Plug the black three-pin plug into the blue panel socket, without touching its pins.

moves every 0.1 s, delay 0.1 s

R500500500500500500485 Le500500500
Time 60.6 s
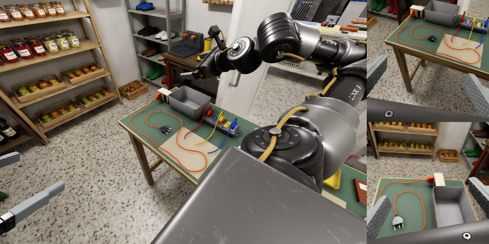C544 R509561391440541568560468573110e612539340 L429569287529547583589519459110e360541192

R496503499
R494508498 Le499507502
R491513498
R489515499
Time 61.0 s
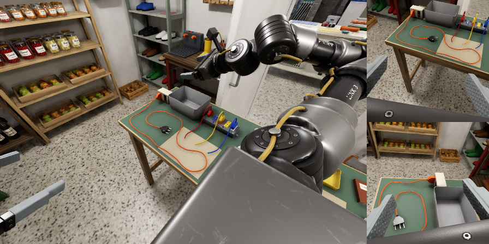C544 R507563391440541568560468573095e610540342 L430569287529547583589518458110e360543193

R488515499e492503510
R490513499e493493506
R490513498500500500486e492479503
R487517498e488471504
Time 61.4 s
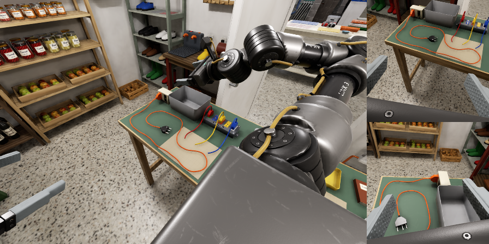C544 R503569390440541568560468573095e608540345 L430569287529547583589518458110e360545193

R482523497e483476510
R479528497e479497519
R478528497499499499500e478519525
R482526498497499498500e479524524
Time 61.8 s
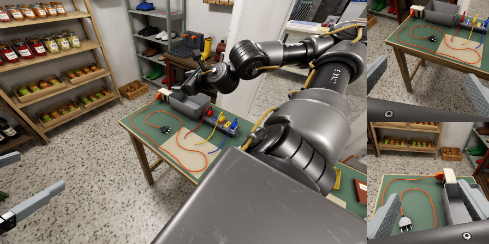C544 R496578389440542568560467573081e602533350 L430569287529547583589518459110e360545194

R487523498496499498500e482510517
R488521497495499497500e481487511
R487520496495499497500e476473510
R486521496495499496485e472469510
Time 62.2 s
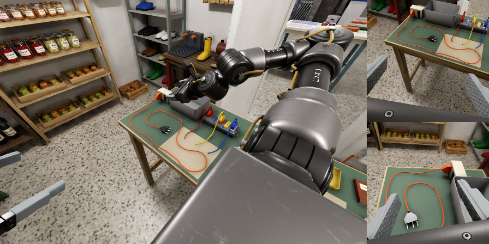C544 R489588388441548565558470576081e591533358 L430569287529547583589518459110e360545194

R483533498491498494500e459465513
R479549498486496491500e444467517
R482561501482496488500e444482519
R491565504481496487500e456500517
